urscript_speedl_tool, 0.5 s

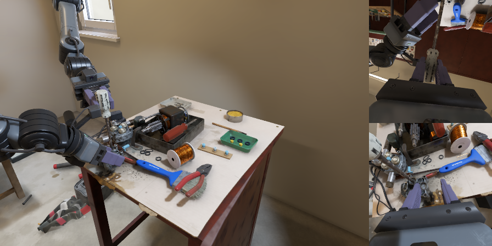R -193 382 524, 46 70 55, 76 2 -65, 50. L -212 251 572, 57 25 -78, 81 -2 59, 28. Base. Camera 440, 0 47 88, 100 -1 0

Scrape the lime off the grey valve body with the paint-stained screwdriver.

speedl(in_tool([0.000, 0.000, 0.000, 0.00, 0.00, 0.00]), a=5) # right
rq_move(119) # right
speedl(in_tool([0.002, 0.039, 0.000, 0.00, 0.00, 0.00]), a=5) # left
rq_move(255) # left
set_base([0.000, 0.000, 0.000])
